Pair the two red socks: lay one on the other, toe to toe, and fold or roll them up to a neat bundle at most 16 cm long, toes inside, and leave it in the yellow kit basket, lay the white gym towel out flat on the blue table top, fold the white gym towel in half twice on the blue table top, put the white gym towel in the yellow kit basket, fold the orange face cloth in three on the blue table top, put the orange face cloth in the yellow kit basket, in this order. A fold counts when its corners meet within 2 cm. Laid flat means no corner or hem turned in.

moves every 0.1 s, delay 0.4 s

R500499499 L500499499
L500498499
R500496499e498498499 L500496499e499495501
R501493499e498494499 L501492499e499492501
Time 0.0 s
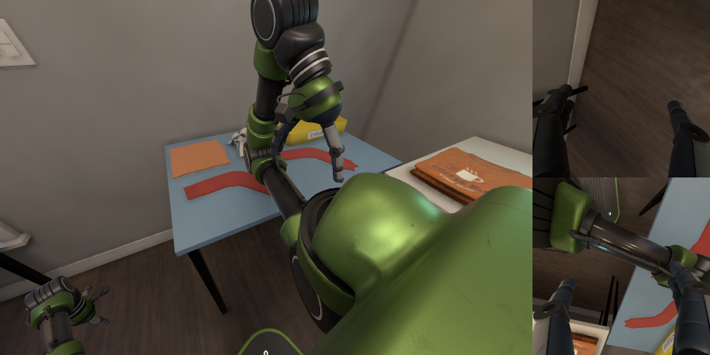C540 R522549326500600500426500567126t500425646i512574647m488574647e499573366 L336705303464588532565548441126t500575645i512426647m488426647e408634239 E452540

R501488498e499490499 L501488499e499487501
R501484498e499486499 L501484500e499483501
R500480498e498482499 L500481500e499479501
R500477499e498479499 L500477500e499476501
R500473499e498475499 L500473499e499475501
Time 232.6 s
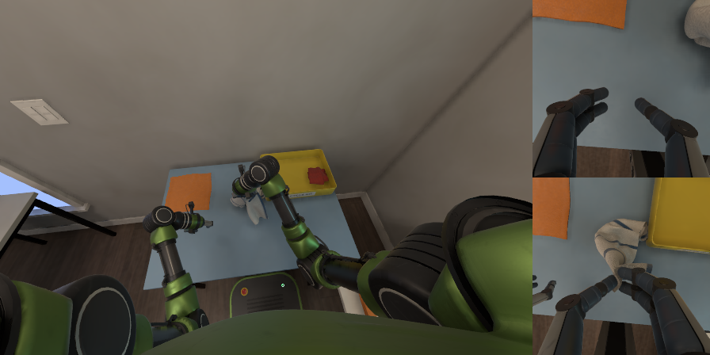C556 R481656342494596528596497529000t500487644i512504645m488502646e540651274 L429695317498599517599500513036t500528646i512474647m488474647e450654228 E492556

R489423518514509506500
R489423518513509506500
R489422517513508506500
R489422517513508507500
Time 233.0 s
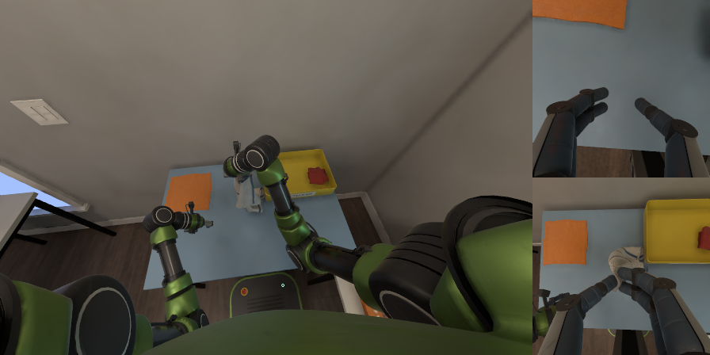C556 R477632348491590542598501520000t500487644i512503645m488502646e533647283 L429695317498599517599500513036t500528646i512474647m488474647e450654228 E492556

R489425517513508506500
R491435515512508506500
R493448511510506504500
R497468506506504503500
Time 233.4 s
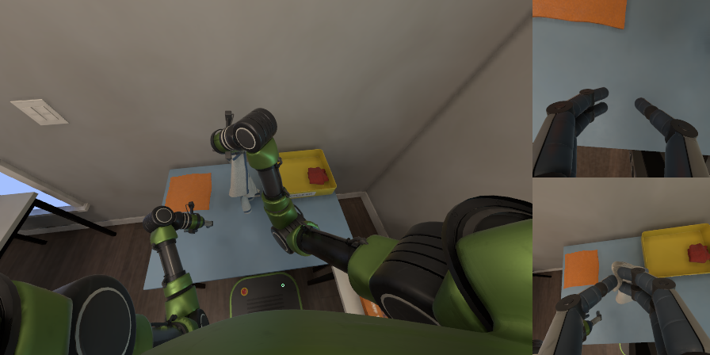C556 R473605355490582556599506510000t500487644i512503645m488502645e521637295 L429695316498599517599500513036t500528646i512474647m488474647e450654228 E492556

hold
hold
hold
R501499499501500500500
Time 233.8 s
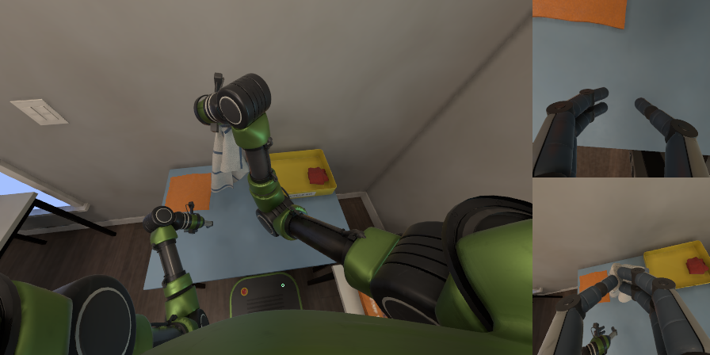C556 R469582361490573568599511502000t500487644i512503645m488502645e510625303 L430695316498599517599500513036t500528646i512474647m488474647e451654228 E492556

hold
hold
hold
hold
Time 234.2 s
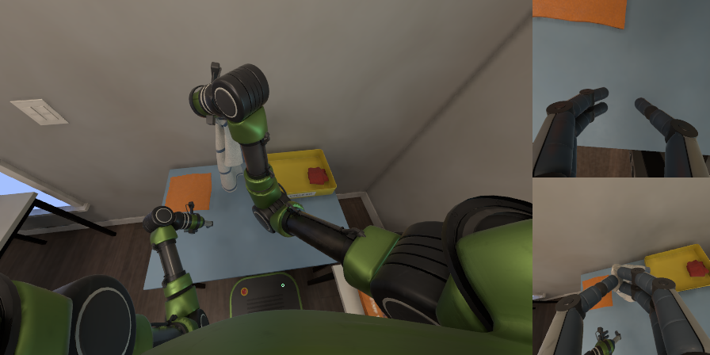C556 R469579362491571570599513501000t500487644i512503645m488502645e508623304 L430695316498599517599500513036t500528646i512474647m488474647e451654228 E492556

hold
hold
hold
hold
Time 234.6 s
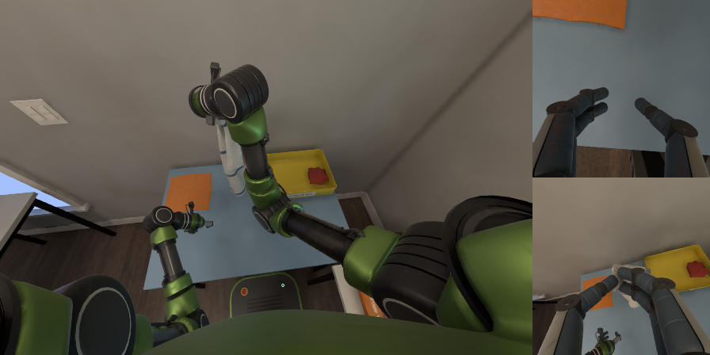C556 R469578362491571570599512501000t500487644i512503645m488502645e508623304 L430695316498599517599500513036t500528646i512474647m488474647e451654228 E492556

hold
B493505500
B482513500
B470522500
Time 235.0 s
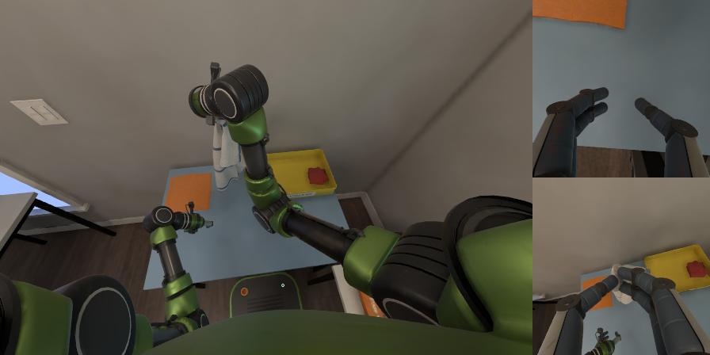C556 R469579362491571570599512501000t500487644i512503645m488502645e508623304 L430695316498599517599500513036t500528646i512474647m488474647e451654228 E492556

B461528500
B454533500
B452535500
B453535500
